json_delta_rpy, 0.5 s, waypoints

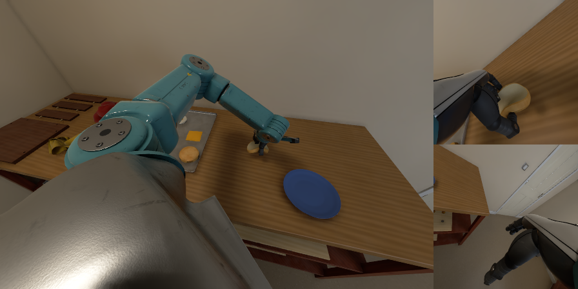R 414 -388 261, 0 0 -100, 100 0 0, 96, tips 15 -12 123, 21 106 124, 4 106 125. L 487 357 63, 0 1 -100, -49 -87 -1, 35, tips 15 -12 111, 15 -80 112, 6 -44 73. Base. Head 59 46. Camera 97 69 541, 36 60 -72, 86 -52 0

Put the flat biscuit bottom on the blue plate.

{"right": {"position": {"x": 0.2, "y": -0.1, "z": 0.0}, "rotation": {"roll": 0.1, "pitch": 0.0, "yaw": 0.0}}, "left": {"position": {"x": 22.5, "y": -124.0, "z": 0.0}, "rotation": {"roll": -0.2, "pitch": 0.0, "yaw": -12.5}, "grip": 0.35, "thumb": {"thumb_x": -0.1, "thumb_y": -0.1, "thumb_z": 0.0}, "index": {"index_x": 0.1, "index_y": 0.4, "index_z": -0.1}, "middle": {"middle_x": 0.0, "middle_y": 0.0, "middle_z": -0.8}}, "base": {"forward": 0.1, "left": 0.1, "turn_left": 0.0}, "head": {"pan": -0.1, "tilt": 0.0}}
